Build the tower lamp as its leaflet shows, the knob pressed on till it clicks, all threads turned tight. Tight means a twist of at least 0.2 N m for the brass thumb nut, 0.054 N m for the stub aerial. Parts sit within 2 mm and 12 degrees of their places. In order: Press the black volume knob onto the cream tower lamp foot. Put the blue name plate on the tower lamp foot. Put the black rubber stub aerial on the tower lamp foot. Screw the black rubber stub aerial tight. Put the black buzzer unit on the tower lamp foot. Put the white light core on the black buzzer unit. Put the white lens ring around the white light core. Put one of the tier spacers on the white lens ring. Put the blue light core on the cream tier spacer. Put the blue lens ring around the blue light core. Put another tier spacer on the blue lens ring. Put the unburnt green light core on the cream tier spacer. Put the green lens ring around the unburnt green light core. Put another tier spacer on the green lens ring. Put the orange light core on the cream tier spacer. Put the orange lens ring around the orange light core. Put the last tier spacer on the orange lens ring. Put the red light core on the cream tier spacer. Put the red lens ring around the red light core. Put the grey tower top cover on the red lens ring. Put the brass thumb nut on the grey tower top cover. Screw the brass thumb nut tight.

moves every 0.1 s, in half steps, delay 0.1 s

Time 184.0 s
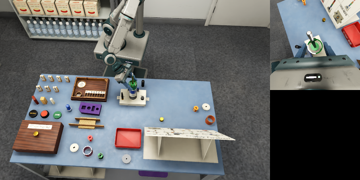C557 R495766428557579477462500407061e498662497

R489484503
R478468510
R465450515
R471440514501498499509
R495440509
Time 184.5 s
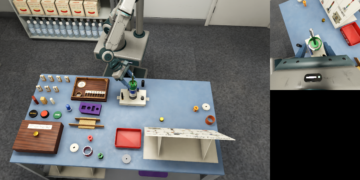C557 R490758430557579477462500407061e491657504

R533448500500498500500e473478548
R569456492499496501500e490486544
R593462486500494500500
R607470483500494500500
R611480484500494500500
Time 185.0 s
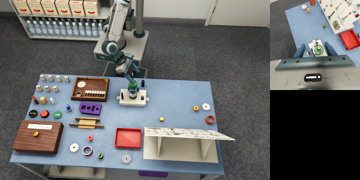C557 R504746429558579479465500406070e491654514

R611490484500494500500
R611500484500494500500
R612510482499494499500
R608522484499494499500
R605534484
